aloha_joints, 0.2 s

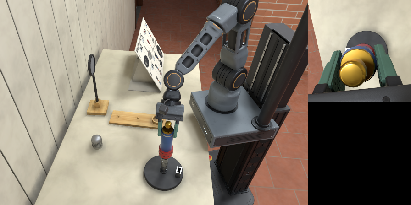R joints -25 4 128 51 32 -86, 399 243 1077, 19 55 -81, 94 -34 -1, 44. Torso joints 556. Base. Camera 597 815 1753, -18 -73 -66, -98 21 4
[-0.433, 0.075, 2.231, 0.895, 0.561, -1.495, 0.46, 0.556, 0.000, 0.000, 0.000]

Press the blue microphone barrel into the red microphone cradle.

[-0.433, 0.071, 2.234, 0.891, 0.555, -1.494, 0.36, 0.556, 0.000, 0.000, 0.000]
